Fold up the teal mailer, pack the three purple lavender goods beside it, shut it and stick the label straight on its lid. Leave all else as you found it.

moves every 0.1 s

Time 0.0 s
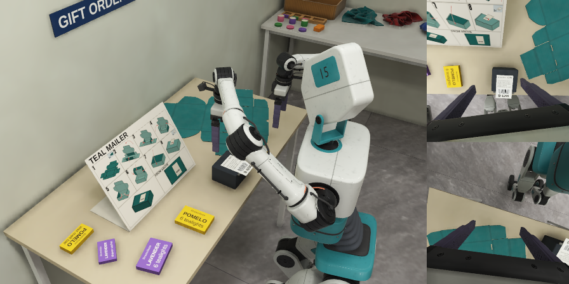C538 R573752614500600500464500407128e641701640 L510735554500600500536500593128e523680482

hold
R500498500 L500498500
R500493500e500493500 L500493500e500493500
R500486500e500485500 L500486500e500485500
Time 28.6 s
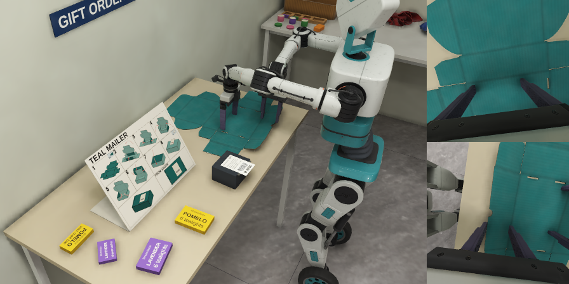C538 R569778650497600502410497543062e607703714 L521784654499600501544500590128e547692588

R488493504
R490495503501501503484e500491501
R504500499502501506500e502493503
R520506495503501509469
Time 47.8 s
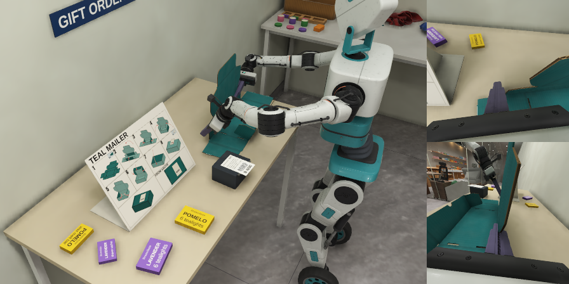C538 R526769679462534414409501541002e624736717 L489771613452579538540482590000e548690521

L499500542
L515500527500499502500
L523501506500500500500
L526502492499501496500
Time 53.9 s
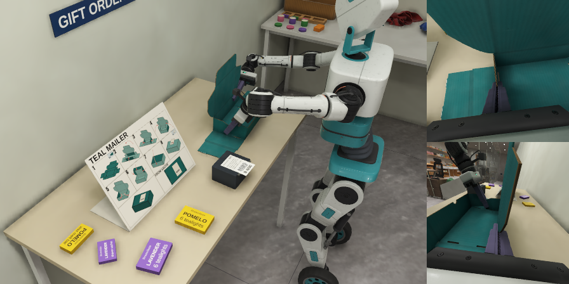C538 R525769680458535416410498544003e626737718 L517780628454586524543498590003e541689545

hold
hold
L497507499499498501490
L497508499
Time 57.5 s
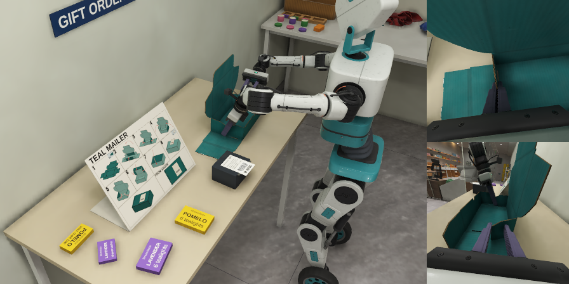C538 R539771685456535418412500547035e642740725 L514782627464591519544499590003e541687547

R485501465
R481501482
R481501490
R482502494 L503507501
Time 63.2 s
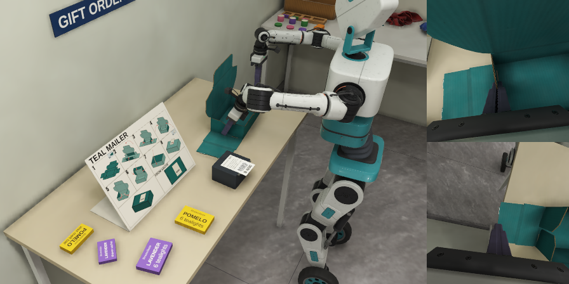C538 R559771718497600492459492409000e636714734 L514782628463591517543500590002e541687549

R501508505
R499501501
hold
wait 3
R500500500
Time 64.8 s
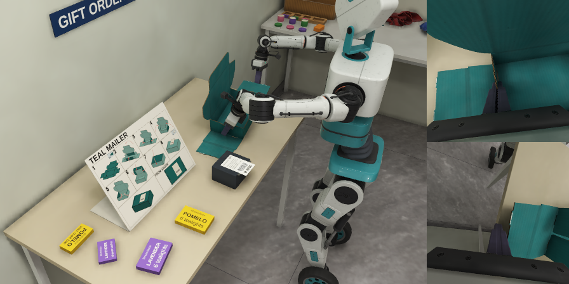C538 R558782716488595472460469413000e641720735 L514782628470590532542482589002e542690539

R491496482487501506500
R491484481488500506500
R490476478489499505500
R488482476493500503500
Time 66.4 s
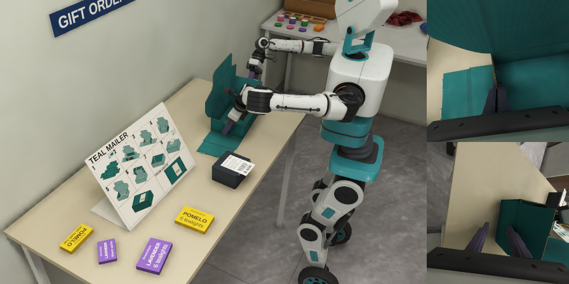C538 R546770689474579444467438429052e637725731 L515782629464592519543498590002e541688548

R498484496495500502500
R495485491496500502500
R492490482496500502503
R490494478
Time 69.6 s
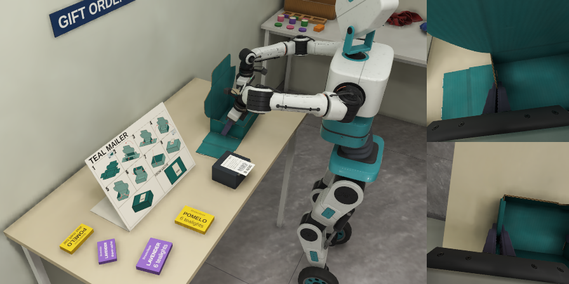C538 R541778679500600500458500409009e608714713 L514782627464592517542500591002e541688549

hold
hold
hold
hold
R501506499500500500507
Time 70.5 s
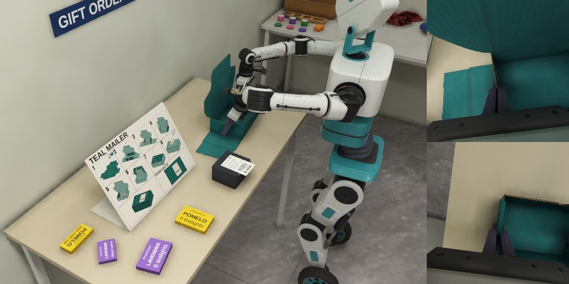C538 R540778680500600500458500409009e608714712 L514782627464592516542500591002e540688549

R501523498
R501523498499500500507
R502520499499500499500
hold
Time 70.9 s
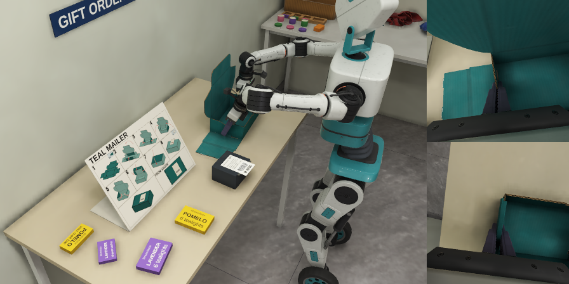C538 R540783679499600500458500409009e608715712 L514782627464592517542500591002e541688549

hold
hold
R501504498499500499510
R501500498500500500503
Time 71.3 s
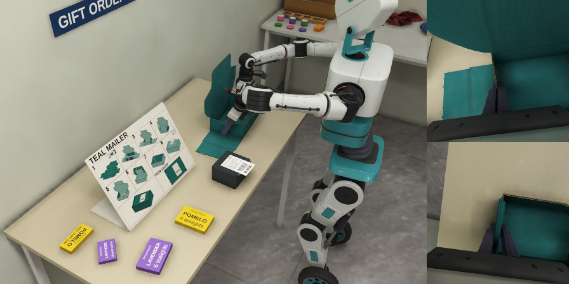C538 R541784679500600500458500409019e608716712 L514782628464592517542500591002e541688549

R496495502503500506497
R492496504505500512500
R490497505507500515500
R489497504507500516497
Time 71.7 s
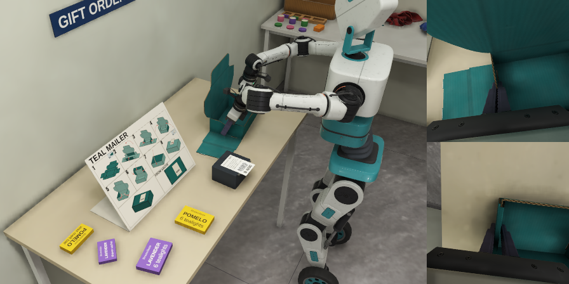C538 R538782680486599507458500409017e611716716 L514782628464592517541499591002e541688549

R489497505507500516497
R490497505506500516500
R490497504507500515500
R490497505507500515500 L501501500
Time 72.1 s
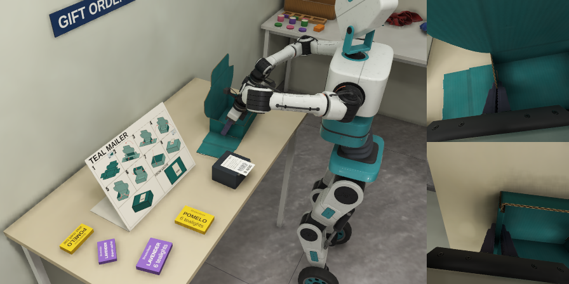C538 R533781682460590518459500409014e616717720 L514782628464592516541500591002e540687549

R490497504507500515500
R490497504507500515497
R491497504507500515500
R491497504507501516508
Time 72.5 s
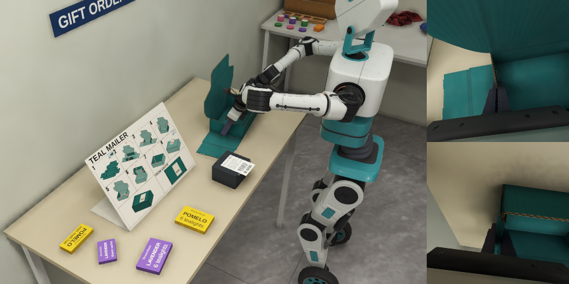C538 R530778684441577526459499409012e619719722 L514782627464592516541500591002e540687549

R491498504508501516500
R491499504507501514500
R494506502505501509500
R498513501e499507496
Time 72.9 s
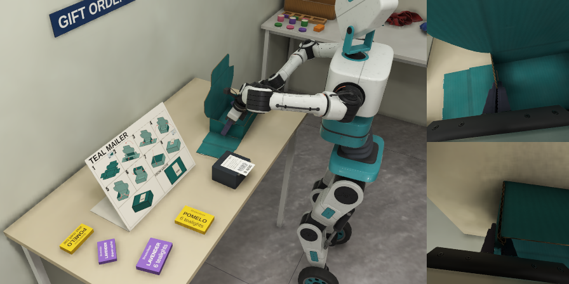C538 R527779685429563532459500409013e621723722 L514782628464592516541500591002e540687549

R500518499e495498497
R500518500e492492497
R500521500e493496496
R500522501e495502495
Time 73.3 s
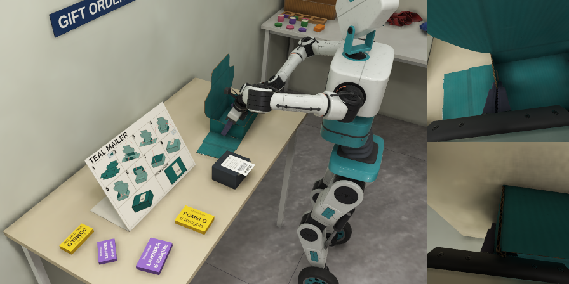C538 R527781685429564531459499409013e619719722 L514782627464592516541500591002e540688549

R500521501e496505495
hold
R499519502502501502500
hold
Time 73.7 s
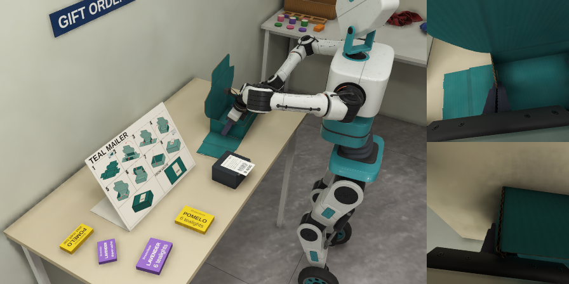C538 R527782685431566530459499409013e618717722 L514782627464592516541500591002e540688549

hold
R498519502502501503497
R498520502
hold
hold
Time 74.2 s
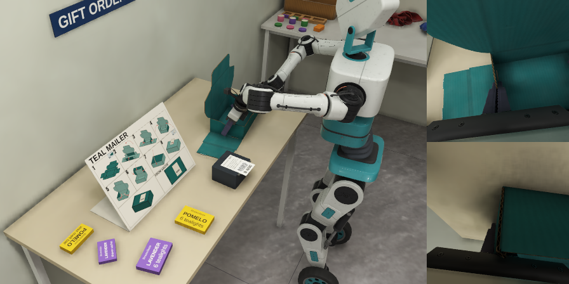C538 R527782685431566530459499409013e618717722 L514782627464592516541500591002e540688549

hold
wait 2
R498502501500500500500
hold
R497502500501500502497
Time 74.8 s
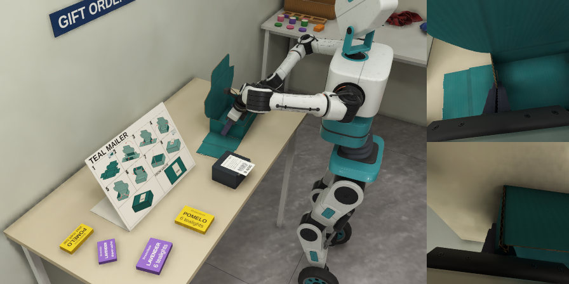C538 R527782685433568529459499409011e618716722 L514782627464592516541500591002e541688549

hold
hold
R500500500500500500500
hold
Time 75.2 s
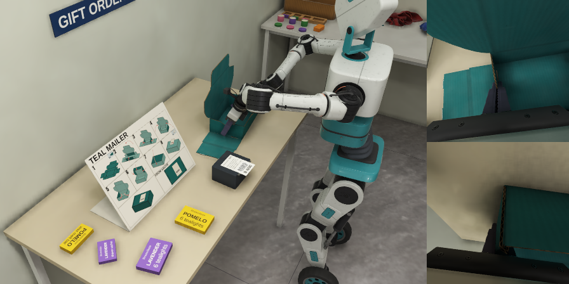C538 R527782685433568529460499409010e618716722 L514782627464592516541500591002e541687549

hold
hold
R500500500500500500500
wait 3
R499500500500500500504
hold
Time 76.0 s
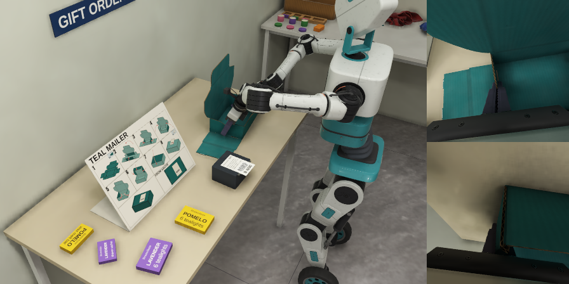C538 R527782685433568529460500408009e618716722 L514782627464592516541500591002e541687549

hold
hold
hold
hold
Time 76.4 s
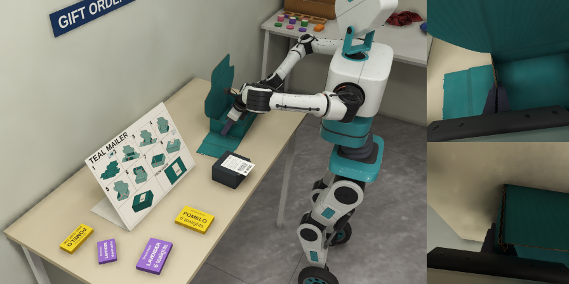C538 R527781685433568529460499408013e618716722 L514782628464592516541500591002e540687549

R499522500502502503500e497511494
R498539500503502506500e486504486
R501542500502502504500e485501486
R497503501500500499500e501503500 L497503501500500499500
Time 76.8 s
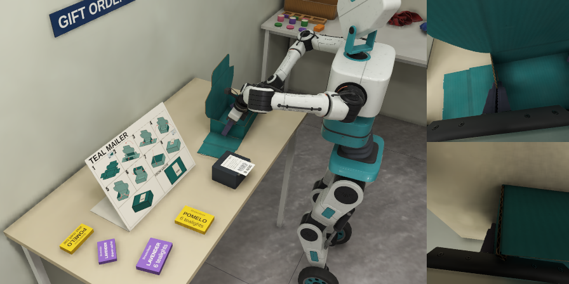C538 R526782685431566528460498408014e615710721 L514782627464592516540500591002e540688550

R497503502e503508501
hold
hold
L501502501
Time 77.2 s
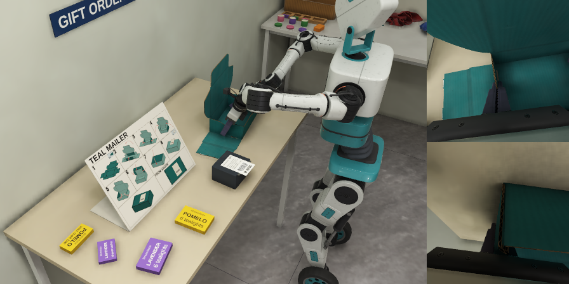C538 R525781685432567528460498408013e616711722 L513782627464592516540500592002e540688549

R500505501502501503497
R502513501503501505500
R505522501505502506500e492508490
R507525501505502505500e490505489
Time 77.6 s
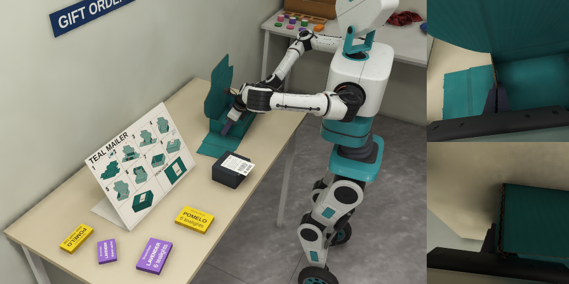C538 R525782685430566529460498408014e615710721 L513782627464592515540500592002e540687549

L500502501
hold
R506524501 L500502500
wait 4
R507524501505503505503
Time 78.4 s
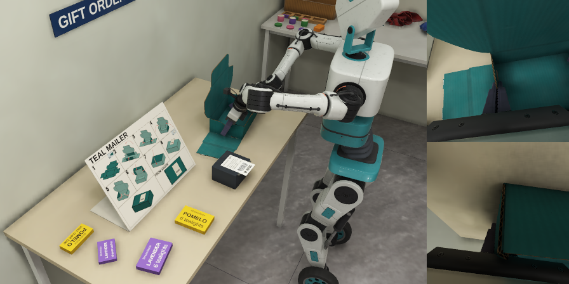C538 R525781685430565529461498408013e614708721 L514782627463592515540500592002e540688549

hold
hold
hold
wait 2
R505516501
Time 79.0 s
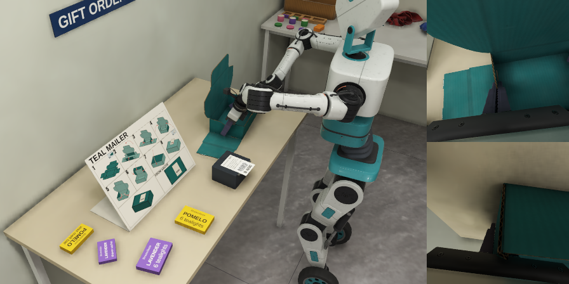C538 R525781685430565529461499408016e614708721 L514782627464592515540500592002e540688549

R504509502504503506495
R503507502
R502507503 L500502501
R503509502505502505500
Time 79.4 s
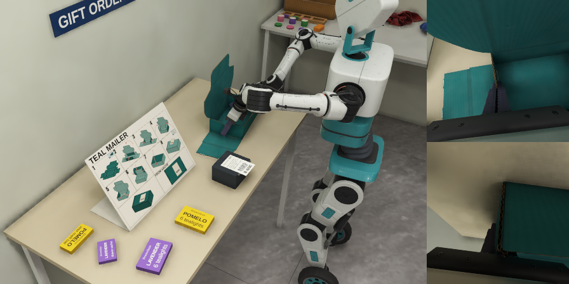C538 R525781686429564530459498409012e614708721 L514782627464592516540500592002e540688549

R503512502504502504496
R502515501
R502519500
R501522500
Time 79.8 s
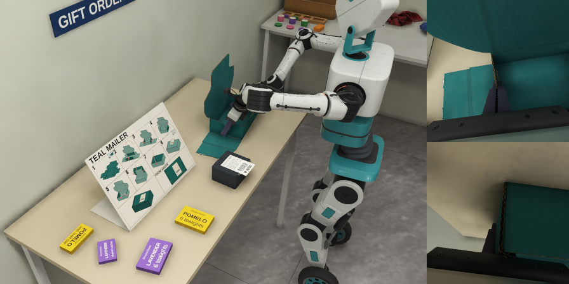C538 R525781686429564531459499409010e614708720 L514782627464592516540500592002e540688549

R501525500503501503497
R501526500503501503506 L499502501
L499502501
hold
hold
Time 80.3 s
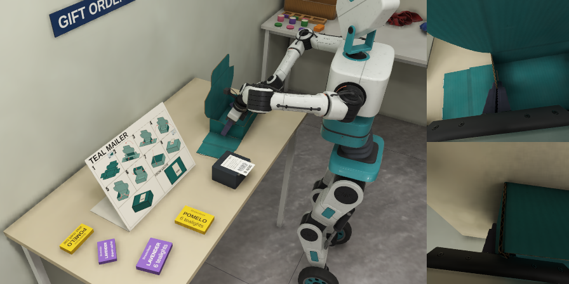C538 R525781686429564531459499409010e614708720 L514782627464592516540500592002e540688549

hold
hold
hold
R501524500503502505500e495514492 L499502501500501500506
R500522501504502506500e493510491
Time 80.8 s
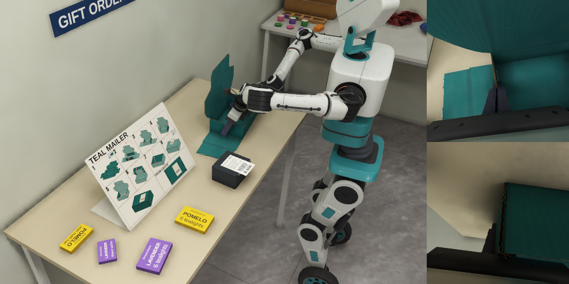C538 R525781686429564531459499409010e614708720 L514782627464592516540500592002e540688549

hold
hold
hold
hold
hold
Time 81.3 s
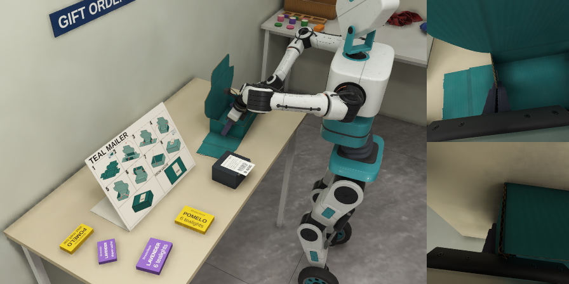C538 R525781686429564531459499409010e613706720 L514782627464592516541500591003e540688549

R501516502505502505500
R501510502506502505500
R502506504507502504500
R503503506508502504500 L499502501
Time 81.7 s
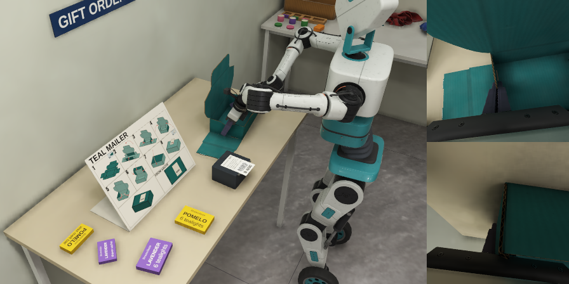C538 R526781686430564531459500409010e613706720 L514782627464592516541500591003e541688549

R502502506508502504500
R500504505 L499503500
R499509505
R499514505
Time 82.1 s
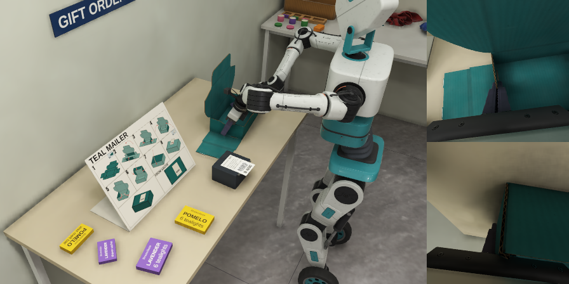C538 R526781686430563533459502409010e613706719 L514782627463592516541500591003e541688549

R499517506
R499520505507501505500 L499502499
hold
hold
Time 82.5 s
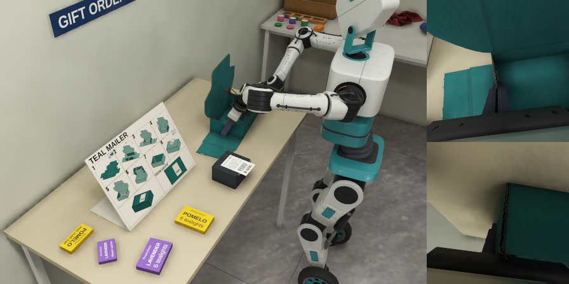C538 R526781686430564532460502409010e613706719 L514782627464592516541500591003e540688549

hold
R500521506
R499522506506502505510
R499522506506502505503
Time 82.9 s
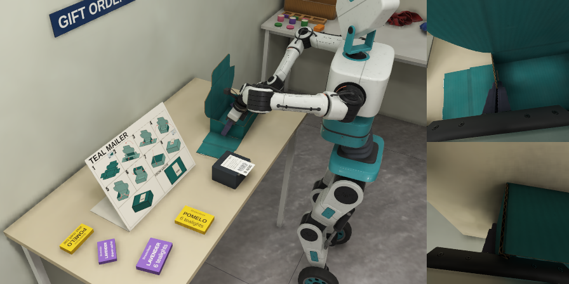C538 R526781686430564532460502409010e613706719 L514782627464592516541500591003e540688549

hold
R499524506
R499525506
hold
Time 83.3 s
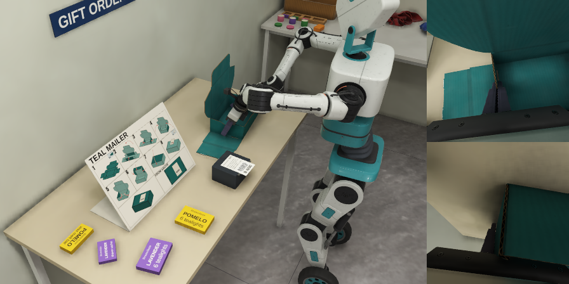C538 R526781686430564532460502408013e612706719 L514782627464592516541500591003e540688549

hold
hold
R498507503503501506500 L498501500500500499537
R498494500500501504500 L497499499
R502493499497501496500 L496497497
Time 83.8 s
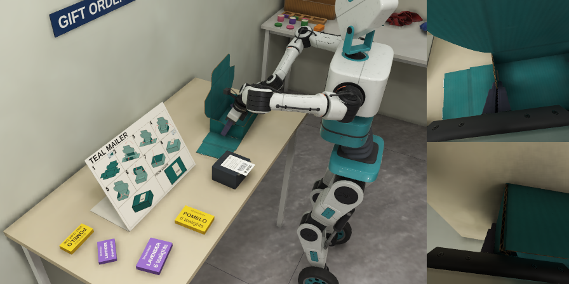C538 R526781685431566530460501408013e613705720 L513782627464592516541500591003e541687548

R509498498493501485500 L498492496500500500500
R515503495491500477500 L502475496501500502500
R516504493489500475500 L504458494501500504492
R516503492488500474500 L502453488501501502492
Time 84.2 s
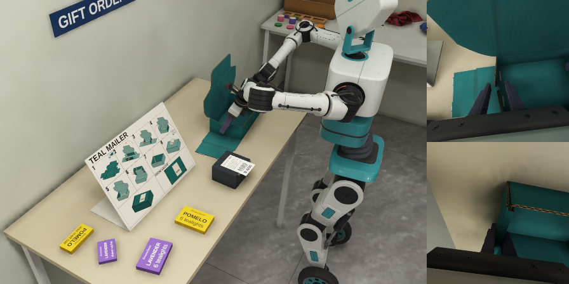C538 R532781684455587520460501409013e612698720 L514771625461591517541500591040e542682544

R516503492488500473500 L499460479500501497500
R516502492488500473500 L490477467498502490500
R516502490489500475495 L484493456495503484492
R510501493493500485500 L481500452494503481500
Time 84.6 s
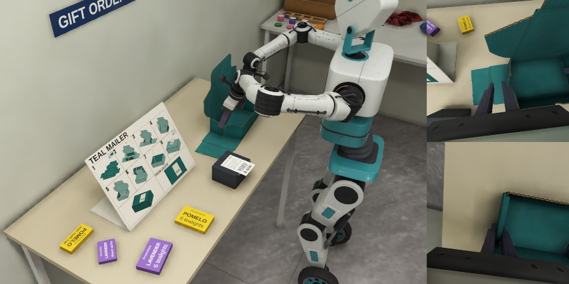C538 R539782680493600504460500409013e607698714 L510760611474595515544498590022e546679530

R503500497497500495495 L481502453495503481492e503507487
R501501500500500499496 L483507455495504482500e500508495
R501501500 L485516459495503484500e496512503
R503501500 L489532472497502490494e494516506
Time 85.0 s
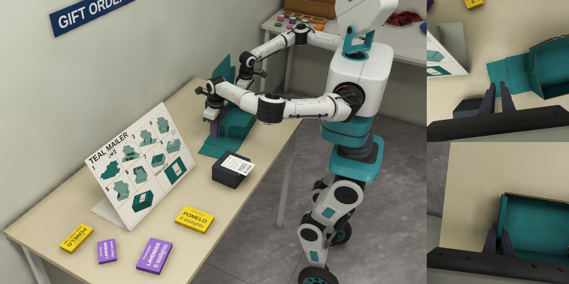C538 R540782679497600501460500409009e606699713 L503763592502600509546491588014e546683527

R506501501500501500500 L494542487498501497500
R511501502500502500500 L498530495499500500497
R515501502500503500500 L499511498499500501500
R516501501499503499500
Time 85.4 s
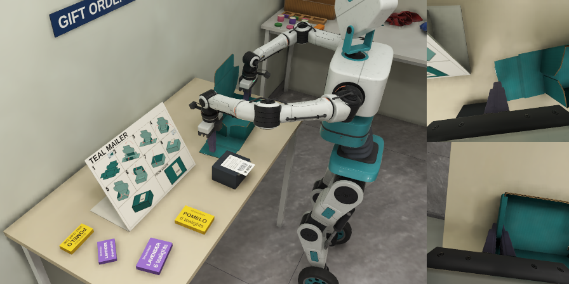C538 R544782680497600502457500410009e609698716 L501775588505600507547491588000e545688528

R515501501500503499500
R512501501500503499500 L500500501
R509501501
hold
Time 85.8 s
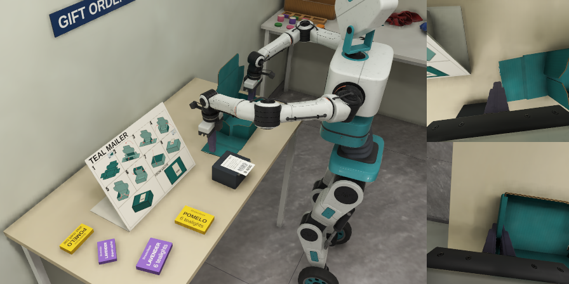C538 R549782680497600502454500411009e612697720 L501775588504600507547492588000e545688528

R502501500
hold
hold
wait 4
R501502501493500502500 L504510499503500499500
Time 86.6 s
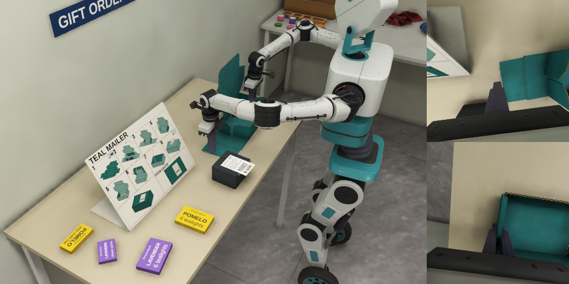C538 R549782680497600502454500411009e612697720 L501775588504600507547492588000e545688528

R501502501487500506500 L508519498506500497500
R502502502487500505500 L510519505512500493500
R501502502491500503500 L510511514517500491500
R501502501496500501500 L508503516517500492500
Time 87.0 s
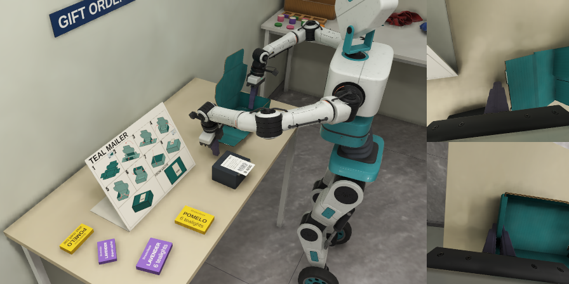C538 R550782681488598485455481413009e621700727 L506782591515595527545469584000e546695523

L508496517513500494500
L509484519511500494500
L510475520510500495500
L512481524507500496500
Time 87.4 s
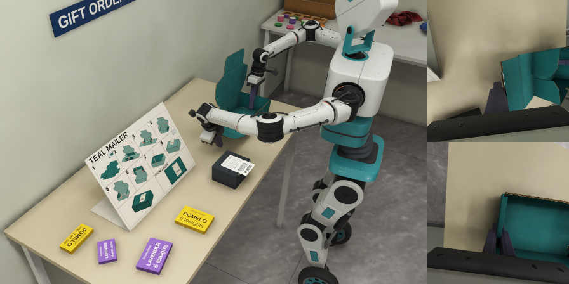C538 R550782681488598485455481413009e622700728 L510774599522588542541453578000e547697521

L514493526503500498500e497496507
L514504526502500499500
R500502499501500499500 L512509523
R500502499502500498500 L509502517501500499500
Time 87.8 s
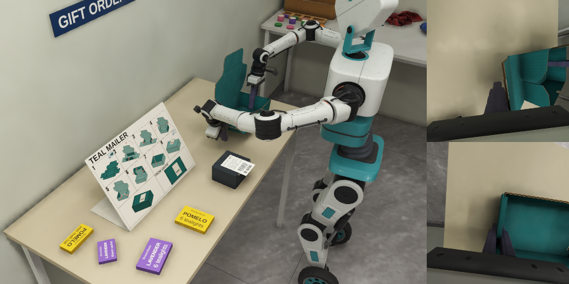C538 R550782681489598486455482413009e621700727 L515776610524587544540450577000e546697524

R500501499504500497500 L506490512502500499512
R500502499505500496500 L505486510503500499500
R499502499507500496500 L504489508503500498530
R500502499508500495500 L503494508504500498500
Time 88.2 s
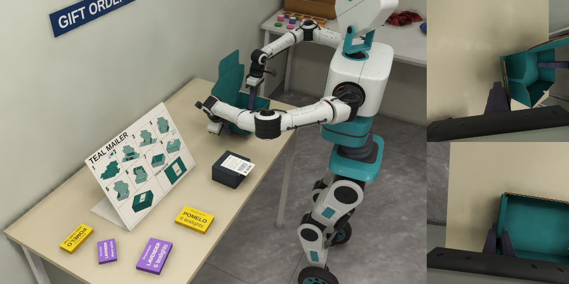C538 R550782680493600494454491412009e617699724 L517771614526584548539446574008e546696525

R500502499507500495500 L503498509505500497540
R500502500506500496500 L505500509506500497526
R500502501505500497500 L505498510506500498512
L503491506505500498500
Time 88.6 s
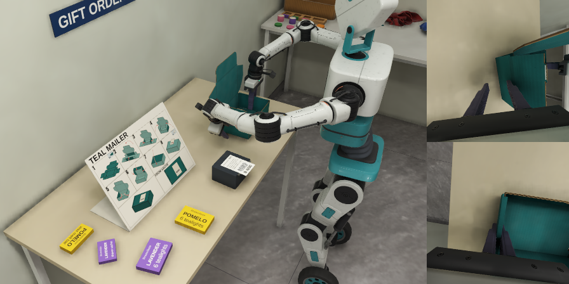C538 R549782680496600500454498411009e613698721 L519770617529579554537438570051e546699524

L502484503504500498503
L505485509504500498500
L509491517504500497500
L510495521e496497508
